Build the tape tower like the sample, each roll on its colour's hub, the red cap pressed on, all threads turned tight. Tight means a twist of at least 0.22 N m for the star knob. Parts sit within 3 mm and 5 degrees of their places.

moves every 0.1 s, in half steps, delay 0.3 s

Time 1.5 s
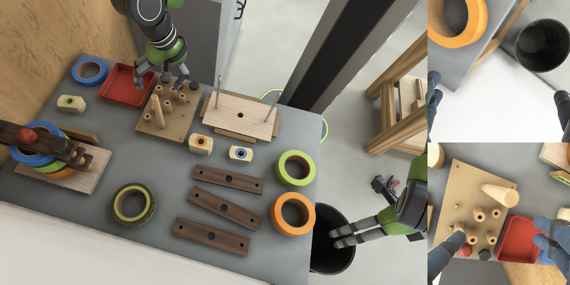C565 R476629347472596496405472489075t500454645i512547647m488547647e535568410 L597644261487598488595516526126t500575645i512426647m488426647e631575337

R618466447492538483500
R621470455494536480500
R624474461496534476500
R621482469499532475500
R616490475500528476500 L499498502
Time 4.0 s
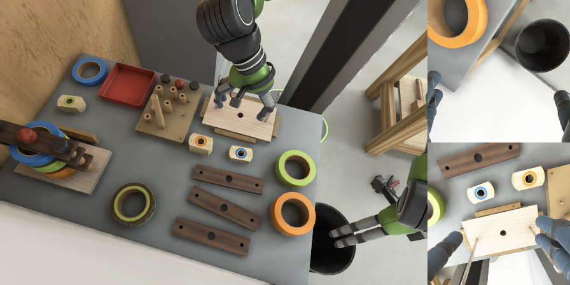C565 R525623329498600501408498539085t500449646i512550647m488550647e550574411 L597644261487598488595516527126t500575645i512426647m488426647e630575338

B527447530
B526449528
B522455525
B517466520
B510480513
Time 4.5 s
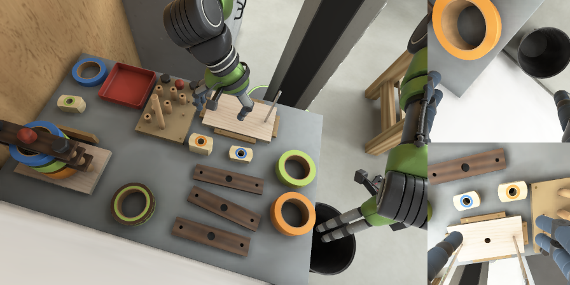C565 R508623327499600500405499531085t500449646i512550647m488550647e525574411 L586643266489598487592515535126t500575645i512426647m488426647e612575346

hold
hold
hold
hold
hold
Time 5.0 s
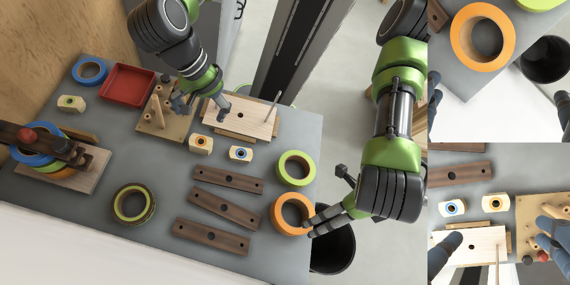C565 R500623325498600500403498526085t500449646i512550647m488550647e516575411 L581643268489598486590515540126t500575645i512426647m488426647e605575349

hold
hold
hold
hold
hold
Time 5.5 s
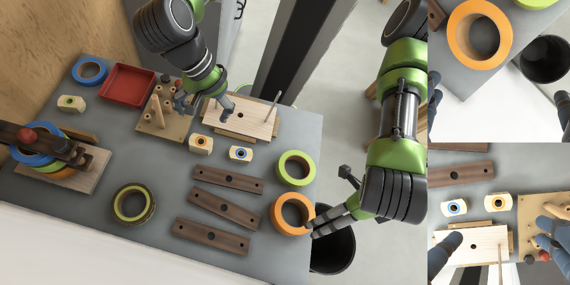C565 R501623325498600500403498526085t500449646i512550647m488550647e516574410 L582644268489598487590516540126t500575645i512426647m488426647e605575348

hold
hold
hold
R498528504
R499558502
